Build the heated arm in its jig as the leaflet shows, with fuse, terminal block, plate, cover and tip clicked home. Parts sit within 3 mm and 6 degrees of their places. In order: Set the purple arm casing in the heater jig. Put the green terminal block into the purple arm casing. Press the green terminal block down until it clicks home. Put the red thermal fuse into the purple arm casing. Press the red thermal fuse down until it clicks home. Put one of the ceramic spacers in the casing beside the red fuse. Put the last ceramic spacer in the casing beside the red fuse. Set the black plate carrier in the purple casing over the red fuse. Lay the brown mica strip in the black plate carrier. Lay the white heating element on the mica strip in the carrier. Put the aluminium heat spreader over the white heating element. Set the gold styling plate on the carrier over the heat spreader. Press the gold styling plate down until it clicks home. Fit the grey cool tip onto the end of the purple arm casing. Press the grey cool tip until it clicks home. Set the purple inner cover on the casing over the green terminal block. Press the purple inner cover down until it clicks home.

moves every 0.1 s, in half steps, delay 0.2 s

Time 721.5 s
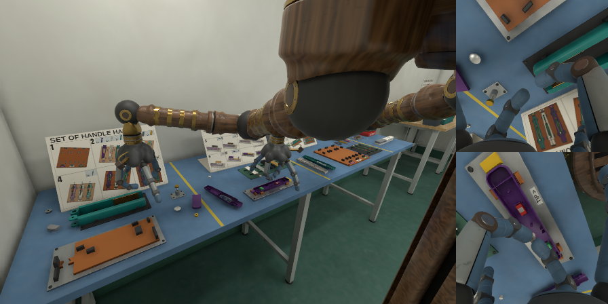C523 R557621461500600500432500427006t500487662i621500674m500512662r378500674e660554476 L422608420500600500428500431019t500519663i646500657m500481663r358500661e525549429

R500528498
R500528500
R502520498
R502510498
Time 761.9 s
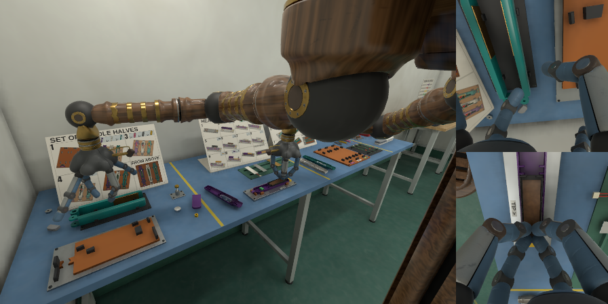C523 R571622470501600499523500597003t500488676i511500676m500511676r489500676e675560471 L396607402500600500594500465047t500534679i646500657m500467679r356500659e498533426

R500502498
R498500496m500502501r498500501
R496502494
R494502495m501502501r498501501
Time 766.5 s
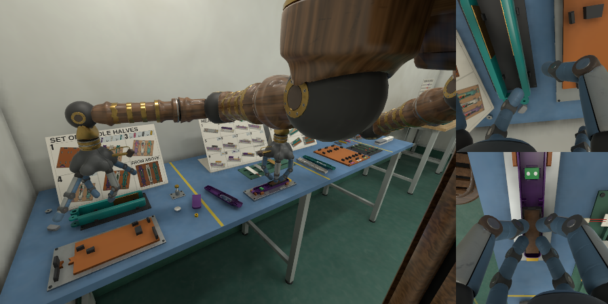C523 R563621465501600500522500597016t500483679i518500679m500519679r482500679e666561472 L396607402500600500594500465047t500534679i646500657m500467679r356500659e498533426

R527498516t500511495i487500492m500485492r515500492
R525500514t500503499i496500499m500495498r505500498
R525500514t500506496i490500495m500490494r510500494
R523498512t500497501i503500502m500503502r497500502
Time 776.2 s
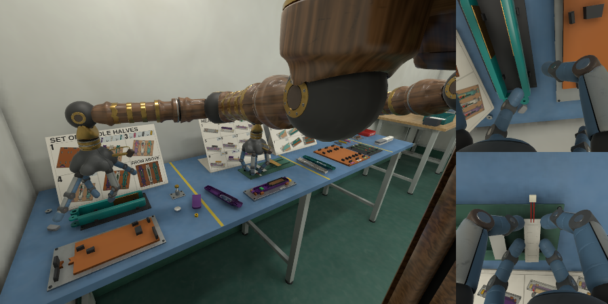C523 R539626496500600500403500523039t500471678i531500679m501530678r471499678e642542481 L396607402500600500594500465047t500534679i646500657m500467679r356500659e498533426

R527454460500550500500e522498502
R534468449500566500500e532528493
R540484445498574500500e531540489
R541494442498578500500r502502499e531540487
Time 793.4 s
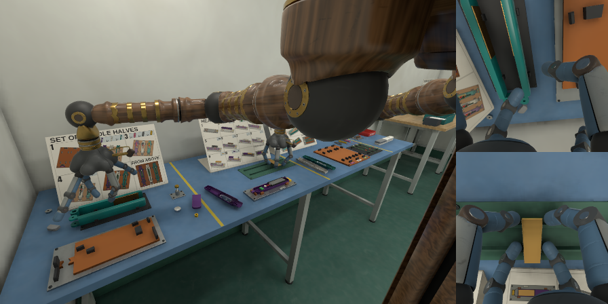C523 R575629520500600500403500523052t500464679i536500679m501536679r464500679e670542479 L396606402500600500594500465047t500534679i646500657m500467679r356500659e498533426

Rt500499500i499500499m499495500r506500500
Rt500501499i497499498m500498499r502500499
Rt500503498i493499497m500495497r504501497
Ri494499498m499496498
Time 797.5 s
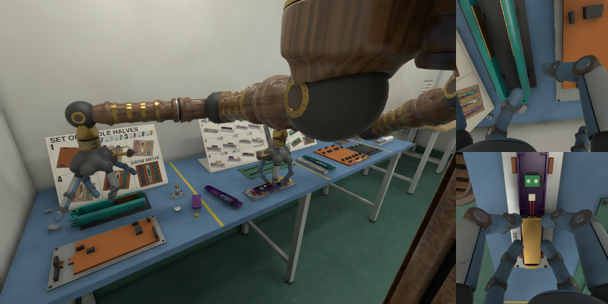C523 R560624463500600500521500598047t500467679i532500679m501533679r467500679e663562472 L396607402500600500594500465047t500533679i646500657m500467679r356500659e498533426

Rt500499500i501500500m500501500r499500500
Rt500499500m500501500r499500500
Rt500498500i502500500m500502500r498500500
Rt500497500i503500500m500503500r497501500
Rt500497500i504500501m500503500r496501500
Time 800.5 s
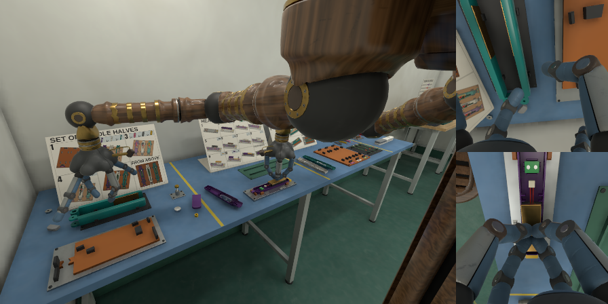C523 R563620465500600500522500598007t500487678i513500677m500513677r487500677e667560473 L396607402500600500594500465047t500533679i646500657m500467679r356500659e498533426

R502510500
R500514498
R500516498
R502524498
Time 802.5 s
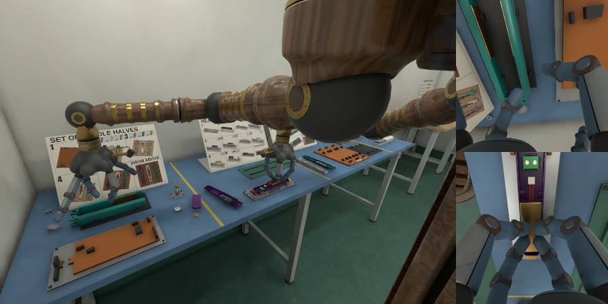C523 R564622466500600500522500598028t500475676i523499676m500523676r476500677e667561472 L396607403500600500594500465047t500534679i646500657m500467679r356500659e497533426

R502470496t500504500i498500500m500498500r502500500
R502484498t500510500i492500500m499492500r508499500
Rt500509500m499492500
Rm500495500
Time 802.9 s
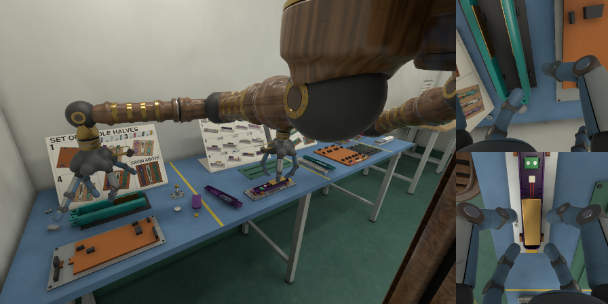C523 R564616465500600500522500598057t500462679i538500679m500539679r462500679e667558473 L396606402500600500594500465047t500533679i646500657m500467679r356500659e498533426

Rr502500500
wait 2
Li497500501r493500493
Li481500514r509500507
Li478500515r514500511
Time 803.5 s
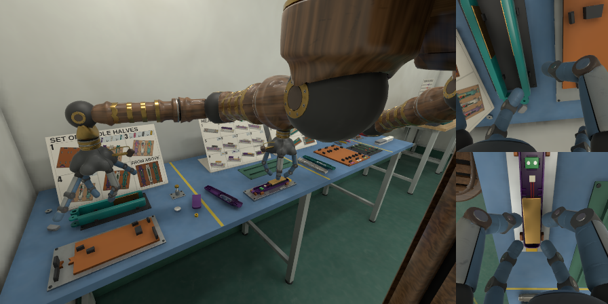C523 R564616466500600500522500598048t500466679i534500679m500534679r466500679e667558473 L396606402500600500594500465047t500533679i646500657m500467679r356500659e498533426

Li477500514r522500516
Li476500512r523500514
Li475500510r524500512
Li475500508r525500511
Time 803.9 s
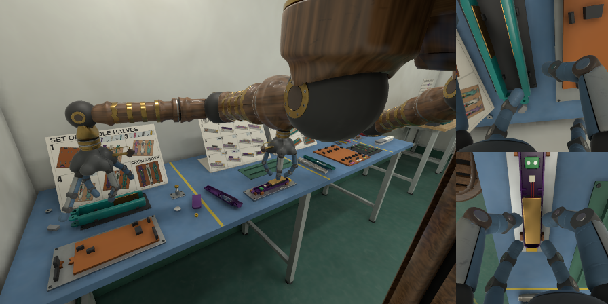C523 R564616466500600500522500598048t500466679i534500679m500534679r466500679e667558473 L396606402500600500594500465047t500534679i622500673m500467679r374500673e498533426

Li474500507r526500509
Li474500505r526500507
Li474500503r527500505
Li474500501r523500503
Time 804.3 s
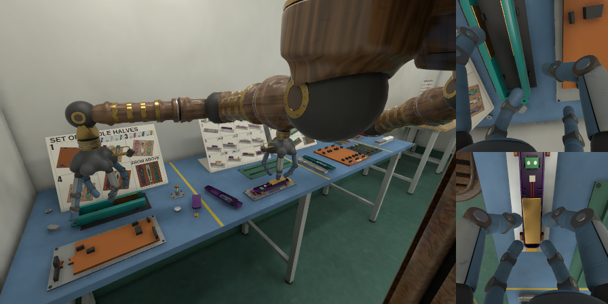C523 R564616466500600500522500598048t500466679i534500679m500534679r466500679e667558473 L396606402500600500594500465047t500534679i591500684m500467679r405500687e498533426

Li474500499r518500501
Li474500497r513500500
R506494502 Li476500496r510500499
R517488507 Li482500495r509500499
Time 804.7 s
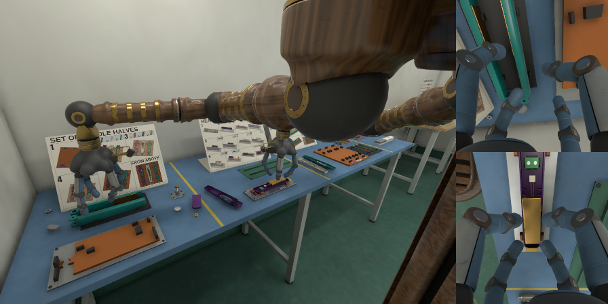C523 R564616466500600500522500598048t500466679i534500679m500534679r466500679e667558473 L396606402500600500594500465047t500534679i558500685m500467679r433500691e498533426

R536484521 Li488500495r508500498
R557484534e554486496 Lr508500498
R576484546e573482490 Lr507500498
R589484555e583482483 Lr507500497
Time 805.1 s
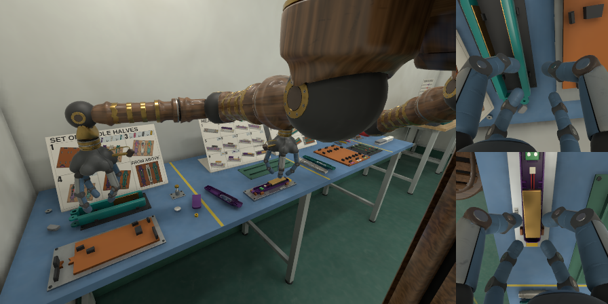C523 R569614469500600500522500598048t500466679i534500679m500534679r466500679e675557473 L396607402500600500594500465047t500533679i536500679m500467679r445500689e498533426

R595484559e587480479 Lr507500497
R597486558e582480477 Lr507500497
R597486558e578480474 Lr507500496
R595486561e572480472 Lr507500496
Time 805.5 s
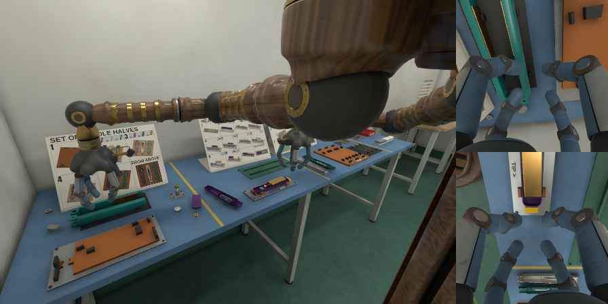C523 R592610483500600500522500598048t500466679i534500679m500534679r466500679e694552468 L396606402500600500594500465047t500534679i535500679m500467679r455500685e498533426

R595486559e566476473 Lr507500496
R595486559e560476473 Lr506500496
R595484561e556478471
R595486559e550480472 Lr502500499
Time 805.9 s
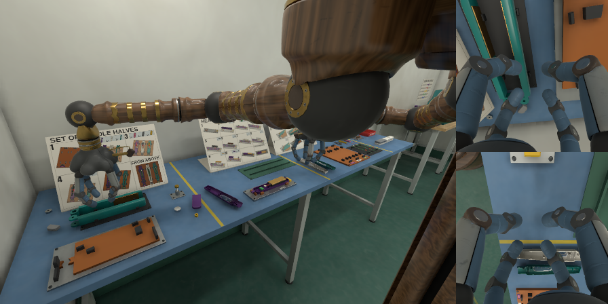C523 R613607496500600500522500598048t500466679i534500679m500534679r466500679e711548460 L396606402500600500594500465047t500534679i535500679m500467679r463500680e498533426

R595486557e544480474
R591486555e538480477
R576486548e527482484
R561488537e519484488
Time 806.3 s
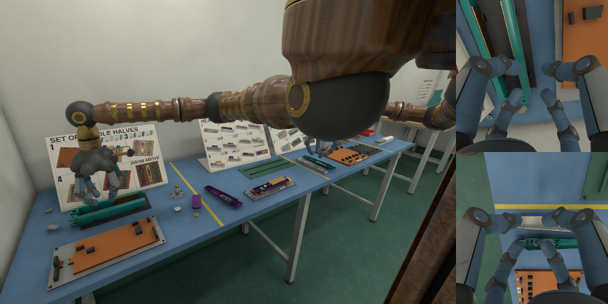C523 R632605508500600500522500598048t500466679i534500679m500534679r466500679e722543453 L396606403500600500594500465047t500534679i535500679m500467679r465500679e498533426

R544492527
R529494516
R515496507
hold
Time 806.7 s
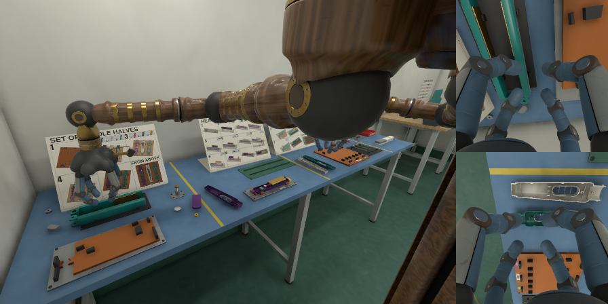C523 R644603516500600500522500598048t500466679i534500679m500534679r466500679e726541450 L396606403500600500594500465047t500534679i535500679m500467679r465500679e498533426

hold
hold
hold
hold
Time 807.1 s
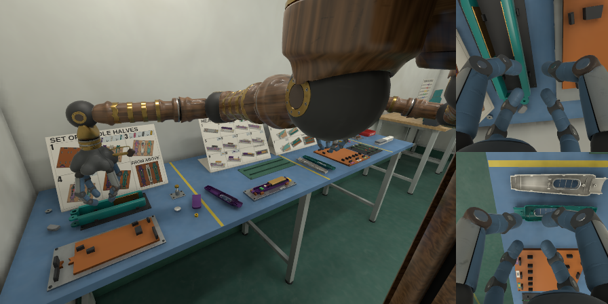C523 R645603516500600500522500598048t500466679i534500679m500534679r466500679e726541450 L396606403500600500594500465047t500534679i535500679m500467679r465500679e498533426

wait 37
R498498496 L498500496
hold
hold
hold
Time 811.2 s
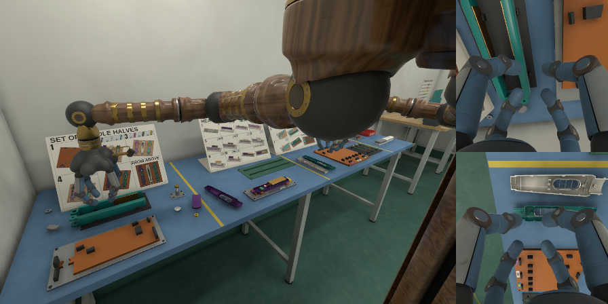C523 R645603516500600500522500598048t500466679i534500679m500534679r466500679e726541450 L396606402500600500594500465047t500534679i535500679m500467679r465500679e497533426

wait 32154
L490502495
L477504492500498500500
L459508487500494500500
L441512485502490500500
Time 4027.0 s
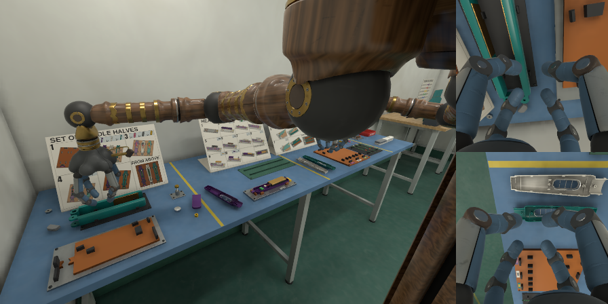C523 R645603516500600500522500598048t500466679i534500679m500534679r466500679e726541450 L394607402500600500594500465047t500534679i535500679m500467679r465500679e495533425

L422516480502486500500
L408516477500486500500e416496449
L404518476500486502500e409492441
L404516476502484502500
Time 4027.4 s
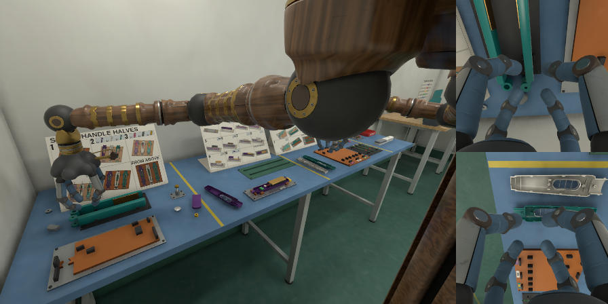C523 R645603516500600500522500598048t500466679i534500679m500534679r466500679e726541450 L378610399501600499597499474047t500534679i535500679m500467679r465500679e479533416

R500498498 L418514481502486502500
L434510483502490504500
L455506490502494504500
L473502492502496502500
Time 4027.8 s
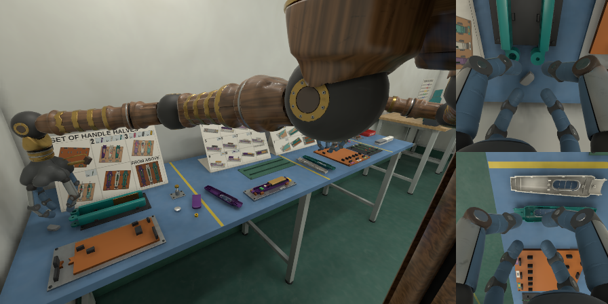C523 R645603516500600500522500598048t500466679i534500679m500534679r466500679e726541450 L359614394501600499599499484047t500534679i535500679m500467679r465500679e462533402

L490500497
L498498498
hold
hold
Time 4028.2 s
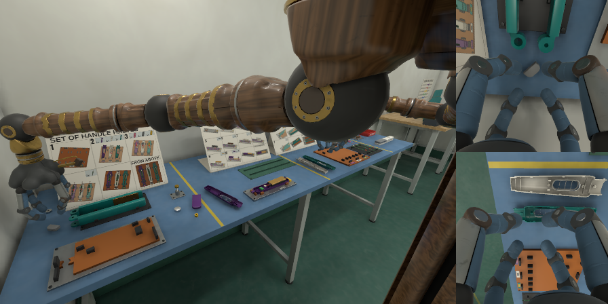C523 R645603516500600500522500598048t500466679i534500679m500534679r466500679e726541451 L355614394501600500599499486047t500534679i535500679m500467679r465500679e459533398

hold
hold
L502498500
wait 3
L500506496
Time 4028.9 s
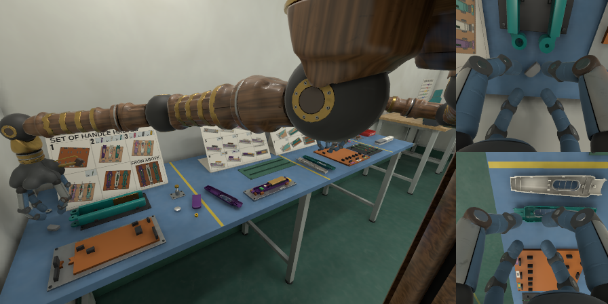C523 R645603516500600500522500598048t500466679i534500679m500534679r466500679e726541451 L355614394500600500599500486047t500534679i535500679m500467679r465500679e459533398

L498516494500502500500
L491530489500508500500
L487538485500510502500e482516475
L489544487500506502500e482516475
L496542496
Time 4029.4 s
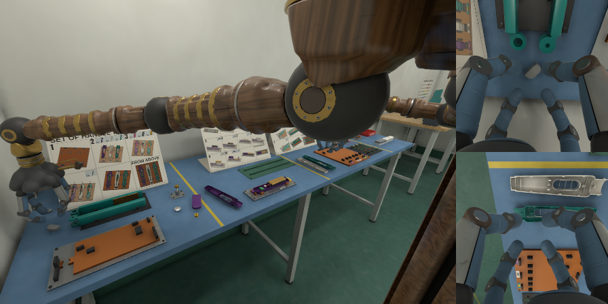C523 R645603516500600500522500598048t500466679i534500679m500534679r466500679e726541451 L354619392500600500598500482047t500534679i535500679m500467679r465500679e457535395

L502536498
L504526498
L502516500
L500510500
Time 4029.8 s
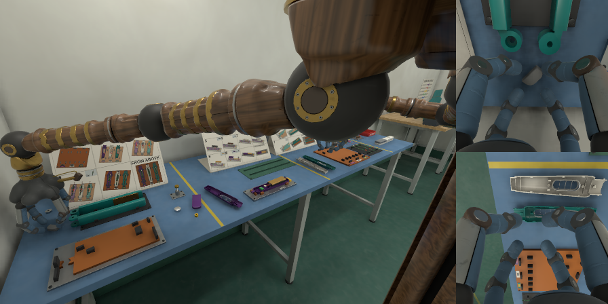C523 R645603516500600500522500598048t500466679i534500679m500534679r466500679e726541451 L353628392500600500598500480047t500534679i535500679m500467679r465500679e456539392

L502506498
hold
hold
Lr499501500
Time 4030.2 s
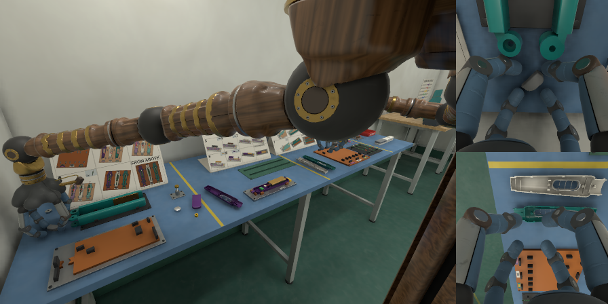C523 R645603516500600500522500598048t500466679i534500679m500534679r466500679e726541451 L353631392500600500598500480047t500533679i535500679m500467679r466500679e455540392

Lt500498500m500502500
hold
hold
Lm500502500
hold
Lm501502500r500499500
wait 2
Lm500501500r501499500
hold
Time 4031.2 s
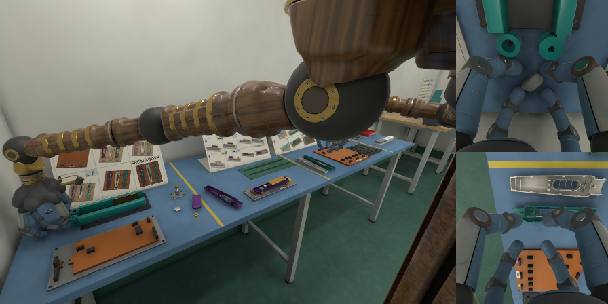C523 R645603516500600500522500598048t500466679i534500679m500534679r466500679e726541451 L353631392500600500598500480041t500531679i535500679m501471679r466499679e456540392

hold
L500498498
Lr500501500
Lr499501500
hold
Lt500499500
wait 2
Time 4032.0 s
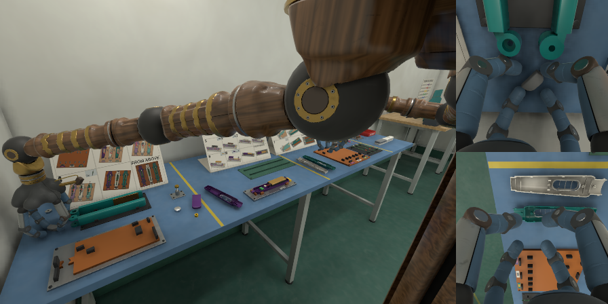C523 R645603516500600500522500598048t500466679i534500679m500534679r466500679e726541451 L353631392500600500598500480038t500529679i535500679m501472679r465500679e455540391

Lt500498500m500502500
hold
Lt500498500
Lt500498500m499502500
Lt500497500
Lt500498500
L502498500m499502500
hold
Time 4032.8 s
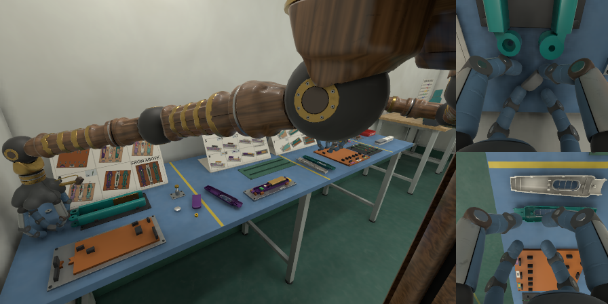C523 R645603516500600500522500598048t500466679i534500679m500534679r466500679e726541451 L353630392500600500598500480036t500528679i535500679m500473679r465500679e455540391

hold
hold
L502496498
L502492498
L502490498
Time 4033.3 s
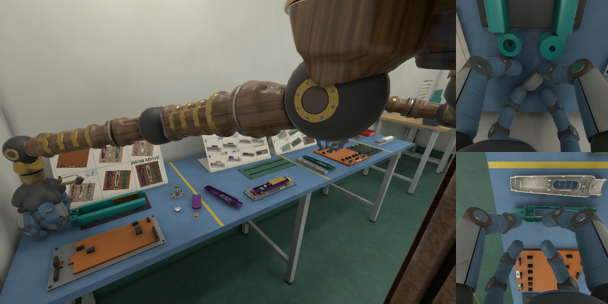C523 R645603516500600500522500598048t500466679i534500679m500534679r466500679e726541451 L353630392500600500598500480036t500528679i535500679m499473680r465500679e456540392

L502488498
Lm499502500
hold
hold
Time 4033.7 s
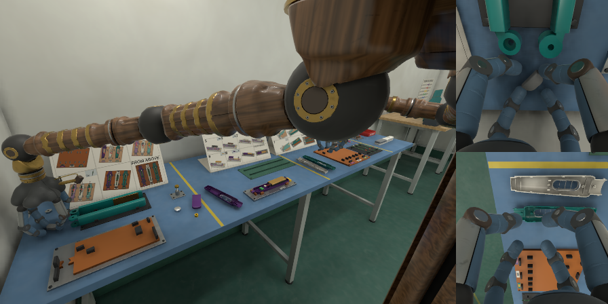C523 R645603516500600500522500598048t500466679i534500679m500534679r466500679e726541451 L353629392500600500598500480036t500528679i535500679m499473680r465500679e456539392

hold
hold
Le497512492
Le499526488
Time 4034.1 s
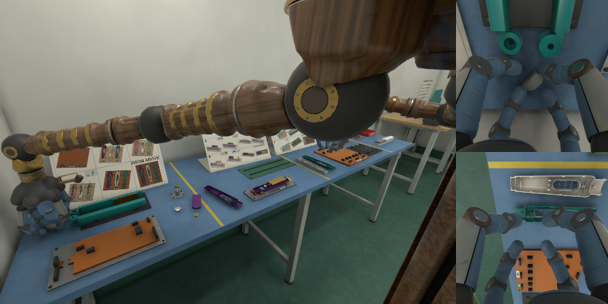C523 R645603516500600500522500598048t500466679i534500679m500534679r466500679e726541451 L353629392500600500598500480036t500528679i535500679m498473681r465500679e456539392

Le501536486
L502498498e501536484
Le499534482
Le499530482
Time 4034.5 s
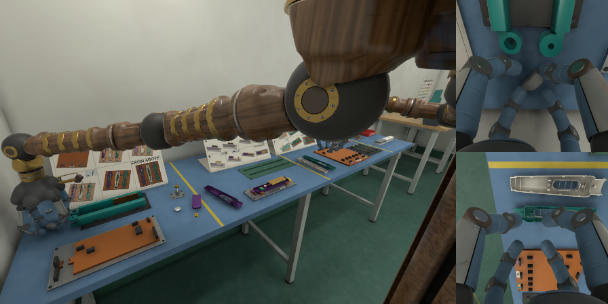C523 R645603516500600500522500598048t500466679i534500679m500534679r466500679e726541451 L353628392500600499598500480036t500528679i535500679m498473681r465500679e457546390

Le496530478
Le496528478
Le496526478
Le494528474
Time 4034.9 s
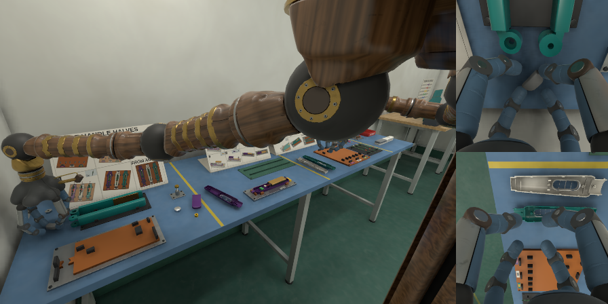C523 R645603516500600500522500598048t500466679i534500679m500534679r466500679e726541451 L353628392500600499598500480036t500528679i535500679m498473681r465500679e457553386

Le494524474
L502500498502502500500e494522474
Le494520472
Le492518473
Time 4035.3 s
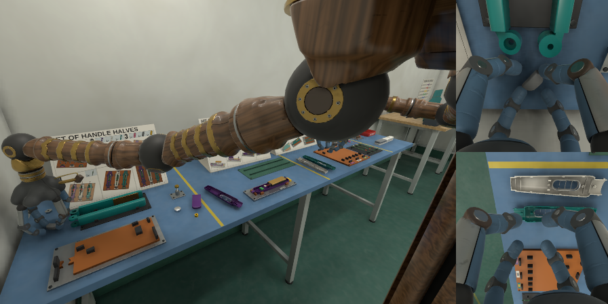C523 R645603516500600500522500598048t500466679i534500679m500534679r466500679e726541451 L353628392500600499598500480036t500528679i535500679m498473681r465500679e457559381

Le492516473
Le492516473
Le492514473
Le492512471
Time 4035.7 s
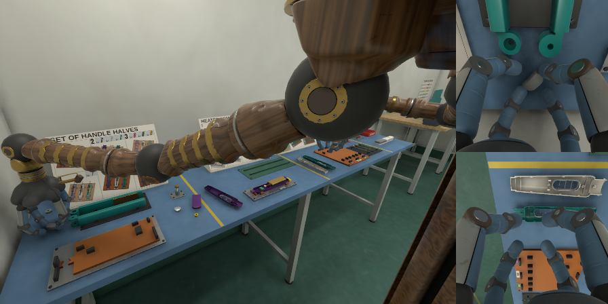C523 R645603516500600500522500598048t500466679i534500679m500534679r466500679e726541451 L353628392500600499598500480036t500528679i535500679m498473681r465500679e456563376

Le490510471
Le490508473
Le490506473
Le490504473
